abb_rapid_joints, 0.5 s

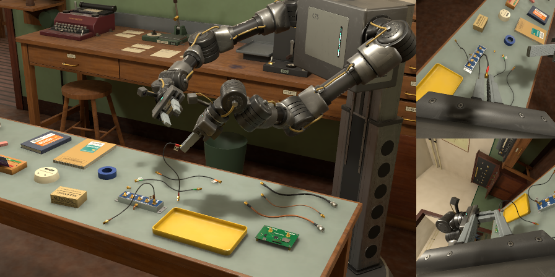R joints 71 16 -93 58 7 32 130, 715 53 234, 27 96 -4, 55 -19 -81, 38. L joints 46 -19 31 83 -41 -95 -13, 716 153 179, 52 -37 -77, -57 -82 0, 7. Torso joints 762. Camera 1331 1505 849, -42 -82 -40, -89 45 2
T_ROB_R: MoveAbsJ [71.3,15.6,-93.2,57.8,7.2,31.7,130.2], vmax, fine, tool0;
T_ROB_R: g_MoveTo 38.3;
T_ROB_L: MoveAbsJ [46.0,-18.8,31.2,82.5,-41.5,-94.7,-13.3], vmax, fine, tool0;
T_ROB_L: g_MoveTo 7.4;
Set_torso [761.9];

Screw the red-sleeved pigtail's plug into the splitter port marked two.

T_ROB_L: g_MoveTo 4.6;
